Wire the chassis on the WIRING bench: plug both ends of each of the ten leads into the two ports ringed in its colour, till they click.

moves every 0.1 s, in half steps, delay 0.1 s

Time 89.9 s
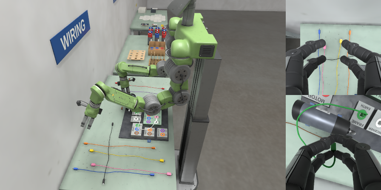C536 R468737574505600503529501404000t518499646i518507648m482508646r482492646e542677576 L422697454459591503509501600030t518523647i518477647m482477647r482523647e514677469

R559504379491522525500
R572508385494526521500
R577514392494526519500
R578518396495528517500
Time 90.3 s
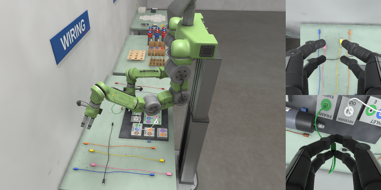C536 R477736548485599499515501401000t518499646i518507648m482508646r482492646e558678577 L423697454459591503509500600030t518523647i518477647m482477647r482523647e514677469

R575522404497528518500
R567528415499526516500
R548526440498520512500
R529516467499512506500
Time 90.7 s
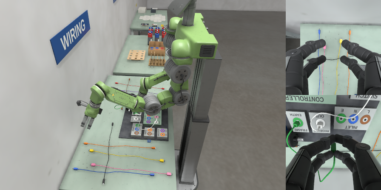C536 R492740527472596502496501400000t518499646i518507648m482508646r482492646e561678582 L422697454459591503509501600030t518523647i518477647m482477647r482523647e514677469

R515508486
Re502546502
R504502501498500500500
hold
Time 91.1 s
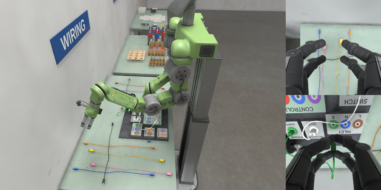C536 R495743522470595503491501400000t518499646i518507648m482508646r482492646e560680582 L422697454459591503509500600030t518523647i518477647m482477647r482523647e514677469

hold
hold
hold
R502498502
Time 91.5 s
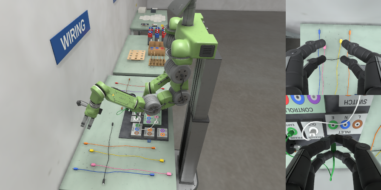C536 R495743522470595503491500400000t518499646i518507648m482508646r482492646e560681582 L422697454459591503509500600030t518523647i518477647m482477647r482523647e514677469

R501498504
hold
hold
hold
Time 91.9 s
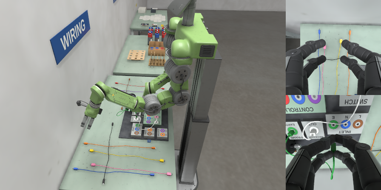C536 R495743523470595503491500400000t518499646i518507648m482508646r482492646e560680583 L423697454459591503509500600030t518523647i518477647m482477647r482523647e514677469

hold
R535520498498500502500
R560540497496500501500
R532552502
R487554504
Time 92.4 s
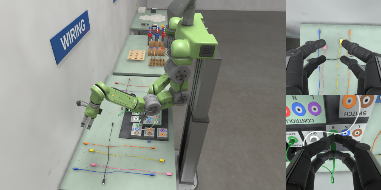C536 R502748522469595501491498400000t518499646i518507648m482508646r482492646e562681586 L422697454459591503509500600030t518523647i518477647m482477647r482523647e514677469

R469550504
R471540503
R479528502
R489516502
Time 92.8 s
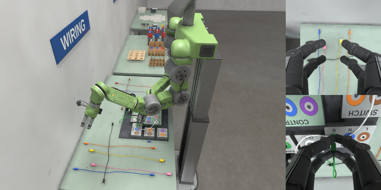C536 R496758523469595501490498400000t518499646i518507648m482508646r482492646e561685583 L422698454459591503509500600030t518523647i518477647m482477647r482523647e514677469

R511506498
R530502493
R543500490
R545498488
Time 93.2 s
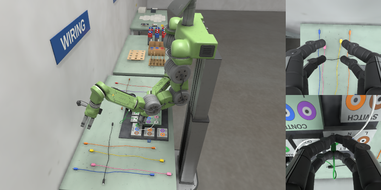C536 R499760522469595501491498400000t518499646i518507648m482508646r482492646e560685583 L423697454459591503509500600030t518523647i518477647m482477647r482523647e514677469

R543498488
R537500488
R523500494
R506498501
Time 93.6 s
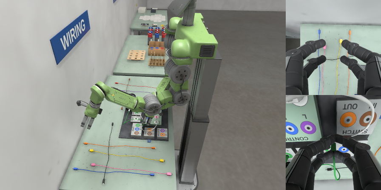C536 R507760519469595501491498400000t518499646i518507648m482508646r482492646e560685586 L422697454459591503509500600030t518523647i518477647m482477647r482523647e514677469

R476496508
R452496516
R452498516
R463498512
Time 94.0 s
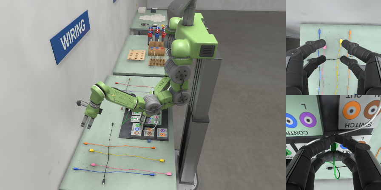C536 R502759521469595501491498400000t518499646i518507648m482508646r482492646e561685585 L423697454459591503509500600030t518523647i518477647m482477647r482523647e514677469

R480500507
R495502503
R502508502
R504512501
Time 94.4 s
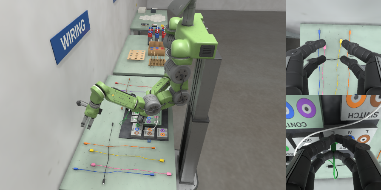C536 R497760522469595501491498400000t518499646i518507648m482508646r482492646e560686583 L422697454459591503509500600030t518523647i518477647m482477647r482523647e514677469

R504510501
R504510503
hold
R504508503
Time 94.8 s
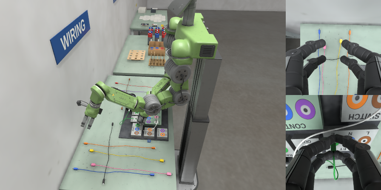C536 R497761522469595501491498400000t518499646i518507648m482508646r482492646e560686583 L423697454459591503509500600030t518523647i518477647m482477647r482523647e514677469

hold
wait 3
R502510502
R502516502
R504520503
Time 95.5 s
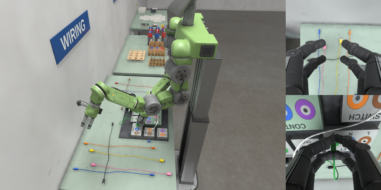C536 R497762522468595501491498400000t518499646i518507648m482508646r482492646e560686583 L423697454459591503509500600030t518523647i518477647m482477647r482523647e514677469

R505522505
R505520505
R505522507
R505524507
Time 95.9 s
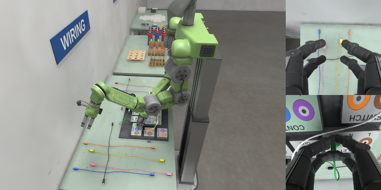C536 R497763522468595501491498400000t518499646i518507648m482508646r482492646e560687583 L423697454459591503509500600030t518523647i518477647m482477647r482523647e514677469

R505522507
R503514505
R502506502
R502504502
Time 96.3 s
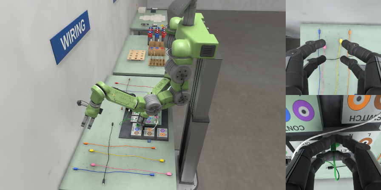C536 R497763522467594501491498400000t518499646i518507648m482508646r482492646e560687583 L423697454459591503509501600030t518523647i518477647m482477647r482523647e514677469

hold
hold
hold
hold
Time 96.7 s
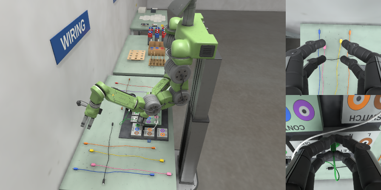C536 R497763522468595501491498400000t518499646i518507648m482508646r482492646e560687583 L423697454459591503509500600030t518523647i518477647m482477647r482523647e514677469

hold
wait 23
R502502502500500500500t500534472i500451455m500453459r500546460
R502500500t500516488i500470479m500472481r500528482
Rt500494498i500497496m500498497r500502497
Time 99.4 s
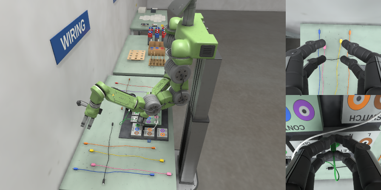C536 R497763522468595501491498400000t518499646i518507648m482508646r482492646e560687583 L423697454459591503509500600030t518523647i518477647m482477647r482523647e514677469

R502498500t500487500i500507499m500507500r500493500
R502494500t500490501m500508501r500492501
R502490500m500507502r500492502
R502482500m500503501r500497501
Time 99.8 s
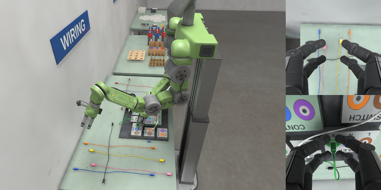C536 R497762522468595501491498400010t518487646i518512646m482514646r482486646e560686583 L422697454459591503509500600030t518523647i518477647m482477647r482523647e514677469

R502470500r500500501
R502454502m500499499r500501500
R502446502m500499500r500501500
R502452500503502494500e497494495
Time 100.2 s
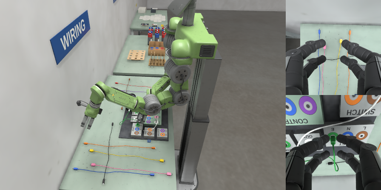C536 R497755522468595501491498400012t518486646i518514646m482515646r482485647e561685584 L422697454459591503509500600030t518523647i518477647m482477647r482523647e514677469

R500462500504502489500t500497500i500504500m500503500r500498500e491500484
R498464500502500480500t500496500r500497500e486496475
R498462500499500471500e480488468
R498470500497500461500e469492460
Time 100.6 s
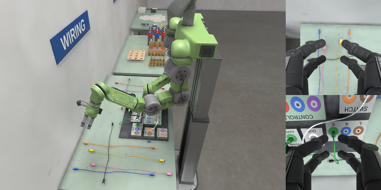C536 R497746522479598502490500400018t518483646i518517646m482517647r482483647e559683581 L422697454459591503509500600030t518523647i518477647m482477647r482523647e514677469

R496482499495500458500e459494456
R496492501498500467500
R498496502500500480500
hold
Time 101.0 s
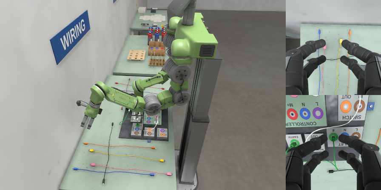C536 R496743522505600500490500400020t518482646i518518646m482518647r482482647e552681573 L422697454459591503509500600030t518523647i518477647m482477647r482523647e514677469

R502498502498500498500
hold
hold
B500499500
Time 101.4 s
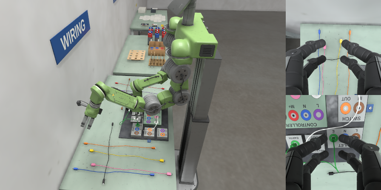C536 R496743522507600499490500400020t518482646i518518646m482518647r482482647e551681572 L423697454459591503509500600030t518523647i518477647m482477647r482523647e514677469

R502500500 B500495500
B500487500
B500477500
B500468500
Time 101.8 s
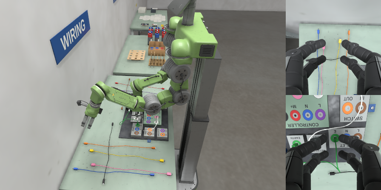C536 R497743524507600500490501400020t518482646i518518646m482518647r482482647e551681575 L423698456459591504509500600030t518523647i518477647m482477647r482523647e514677472

B500459500
B499452500
B499446500
B500441500
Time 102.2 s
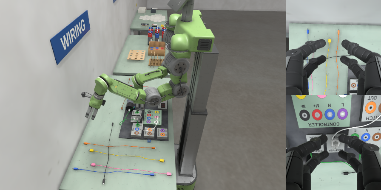C536 R498743541507600499490500400020t518482646i518518646m482518647r482482647e553681592 L424697473459591503509500600030t518523647i518477647m482477647r482523647e516677488

B500437500
B500435500
B499435499
B499435499
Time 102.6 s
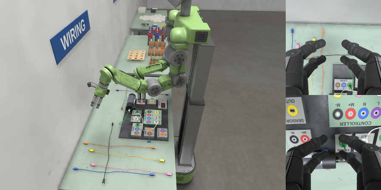C536 R501743571507600499490500400020t518482646i518518646m482518647r482482647e555681618 L427698503459591503509500600030t518523647i518477647m482477647r482523647e518677514

B500437500
B500440501
B500445500
B499451500
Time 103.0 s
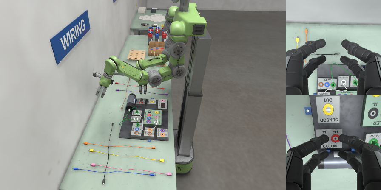C536 R504743598507600499490500400020t518482646i518518646m482518647r482482647e558681645 L430697530459591503509501600030t518523647i518477647m482477647r482523647e521677541

B500458500
B500466500
B500475500
B500484500
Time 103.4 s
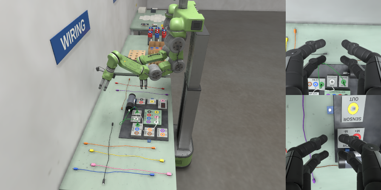C536 R505743615507600499490500400020t518482646i518518646m482518647r482482647e560681663 L431697547459591503509501600030t518523647i518477647m482477647r482523647e522677560

hold
hold
hold
R516490501501500486500t500495500i500505500m500505500r500495500 B500499500
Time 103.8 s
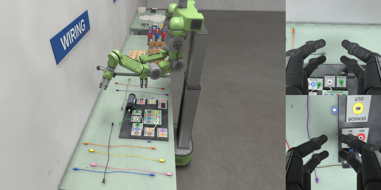C536 R505743617507600499490500400020t518482646i518518646m482518647r482482647e560681667 L431697549459591503509501600030t518523647i518477647m482477647r482523647e523677564

R535480510497502471500e487488494
R554484518495502458500e485494493
R567498523495502448500m500502500e485498493
R574512520494500444500e483494495 Le500500500
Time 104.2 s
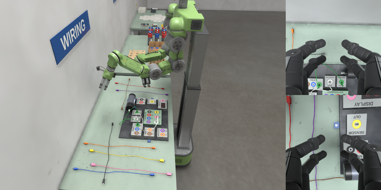C536 R514740619530595497489500401029t518477647i518522646m482522647r482477647e558679667 L431697549459591503509501600030t518523647i518477647m482477647r482523647e523677564

R578524518494500444500
R580536519494502444500
R582546519494502444500
R583554521494502444500
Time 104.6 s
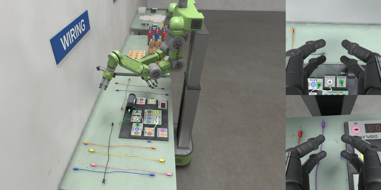C536 R529744623561579493489500401030t518477647i518523646m482523647r482477647e555678666 L431698549459591503509500600030t518523647i518477647m482477647r482523647e523677564

R581558523494502444500
R575564522494502446500
R568564519493502452500
R548546513496500469500e472540489
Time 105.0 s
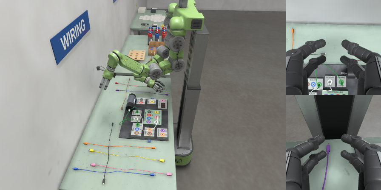C536 R549758627590542489487501401030t518477647i518523646m482523647r482477647e548683663 L431697549459591503509501600030t518523647i518477647m482477647r482523647e523677564

R527526509497500483500e489528496 Le496502499
R511510504499500494500
hold
hold
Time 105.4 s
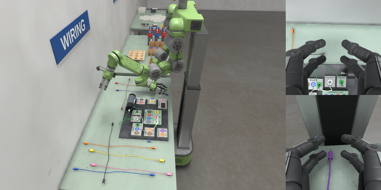C536 R554762628594530488487500401030t518477647i518523646m482523647r482477647e544689661 L431697549459591503509500600030t518523647i518477647m482477647r482523647e523677564

hold
R506518509500502500500t500503500i500498500m500497500r500504500
R509536516500504502500t500505500i500495500m500495500r500506500
R510540514m500495500
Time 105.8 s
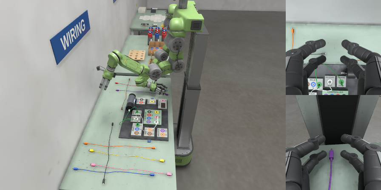C536 R555765630594530487486500401027t518478646i518522646m482522647r482479647e544690661 L431697549459591503509500600030t518523647i518477647m482477647r482523647e523677564

R505532507t500504500i500495500m500495500r500504500
R504522503t500504499i500495498m500494498r500507498
R502516502t500513495i500483493m500482493r500519492
Rt500502499i500496499m500496499r500505498
